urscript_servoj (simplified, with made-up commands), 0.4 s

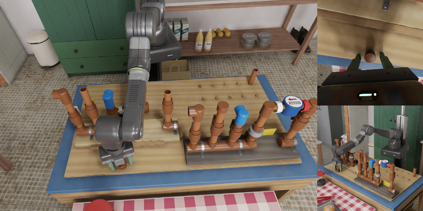R joints 19 80 24 0 76 -22, 754 -303 30, 0 0 -100, -6 100 0, 57. Torso joints 528. Base. Camera 1144 -236 763, -65 14 -75, 25 97 -3
servoj([0.3250, 1.4007, 0.4149, -0.0010, 1.3250, -0.3814])
rq_move(123)
set_torso([0.528])
set_base([0.000, 0.000, 0.0000])

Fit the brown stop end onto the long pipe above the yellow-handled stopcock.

servoj([0.3252, 1.4042, 0.4074, 0.0003, 1.3318, -0.3821])
rq_move(205)
set_base([0.000, 0.000, 0.0001])
